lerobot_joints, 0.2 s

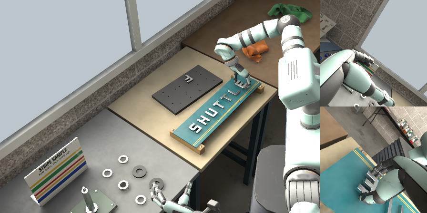R joints 72 105 -87 103 -94 114 -4, 297 -473 55, -1 0 -100, -89 46 1, 43, tips 13 11 104, 18 66 105, 3 66 105. L joints -7 78 46 120 128 -46 77, 435 330 371, 28 -95 -16, -96 -28 -3, 81, tips 13 10 103, 18 -89 104, 3 -89 105. Torso joints 208. Base. Camera 266 885 1292, 22 -66 -72, -97 -24 -7
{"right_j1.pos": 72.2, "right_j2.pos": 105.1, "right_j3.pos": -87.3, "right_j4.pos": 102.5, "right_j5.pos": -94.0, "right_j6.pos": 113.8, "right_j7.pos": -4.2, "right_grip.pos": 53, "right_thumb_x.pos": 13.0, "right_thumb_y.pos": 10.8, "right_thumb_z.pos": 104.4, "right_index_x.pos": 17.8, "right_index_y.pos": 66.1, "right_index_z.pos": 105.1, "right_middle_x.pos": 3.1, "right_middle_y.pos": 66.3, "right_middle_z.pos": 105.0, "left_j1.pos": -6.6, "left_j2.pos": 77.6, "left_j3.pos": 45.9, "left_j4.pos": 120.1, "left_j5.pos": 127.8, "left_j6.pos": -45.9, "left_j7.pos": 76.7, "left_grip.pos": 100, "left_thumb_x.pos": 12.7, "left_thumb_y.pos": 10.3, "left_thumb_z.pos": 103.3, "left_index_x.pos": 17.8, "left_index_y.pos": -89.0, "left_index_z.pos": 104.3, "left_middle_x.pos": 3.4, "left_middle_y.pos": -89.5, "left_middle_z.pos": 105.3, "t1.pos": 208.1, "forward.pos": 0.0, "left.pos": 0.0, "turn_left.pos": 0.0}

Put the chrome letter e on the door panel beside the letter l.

{"right_j1.pos": 72.1, "right_j2.pos": 105.0, "right_j3.pos": -87.3, "right_j4.pos": 102.4, "right_j5.pos": -94.0, "right_j6.pos": 113.6, "right_j7.pos": -4.2, "right_grip.pos": 36, "right_thumb_x.pos": 13.5, "right_thumb_y.pos": 15.3, "right_thumb_z.pos": 103.9, "right_index_x.pos": 17.8, "right_index_y.pos": 63.1, "right_index_z.pos": 104.6, "right_middle_x.pos": 3.1, "right_middle_y.pos": 63.8, "right_middle_z.pos": 104.5, "left_j1.pos": -6.6, "left_j2.pos": 77.6, "left_j3.pos": 45.9, "left_j4.pos": 120.1, "left_j5.pos": 127.8, "left_j6.pos": -45.9, "left_j7.pos": 76.7, "left_grip.pos": 100, "left_thumb_x.pos": 12.7, "left_thumb_y.pos": 10.2, "left_thumb_z.pos": 103.3, "left_index_x.pos": 17.8, "left_index_y.pos": -89.0, "left_index_z.pos": 104.3, "left_middle_x.pos": 3.4, "left_middle_y.pos": -89.4, "left_middle_z.pos": 105.3, "t1.pos": 208.1, "forward.pos": 0.0, "left.pos": 0.1, "turn_left.pos": 0.0}
